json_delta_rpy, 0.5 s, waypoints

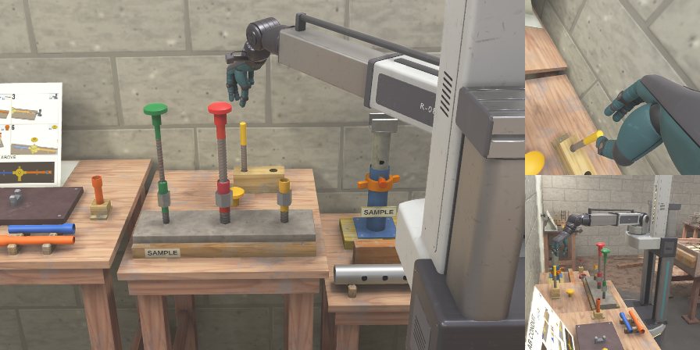R 739 519 1048, 4 3 -100, 88 48 5, 32, tips 15 24 122, 23 70 123, 6 71 123, -9 31 78, -18 32 70. Base. Camera -830 449 1566, 90 1 -43, 0 -100 -2

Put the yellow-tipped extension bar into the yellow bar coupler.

{"arm": {"position": {"x": 34.5, "y": -6.5, "z": -45.0}, "rotation": {"roll": -2.0, "pitch": 3.1, "yaw": 10.8}, "thumb": {"thumb_x": 0.0, "thumb_y": 0.7, "thumb_z": -0.4}, "index": {"index_x": 0.3, "index_y": -0.6, "index_z": -0.5}, "middle": {"middle_x": 0.0, "middle_y": 0.5, "middle_z": 0.1}, "ring": {"ring_x": -0.1, "ring_y": -0.3, "ring_z": -0.2}, "little": {"little_x": 0.6, "little_y": 0.5, "little_z": 0.0}}, "base": {"forward": 0.0, "left": -0.1, "turn_left": 0.0}}
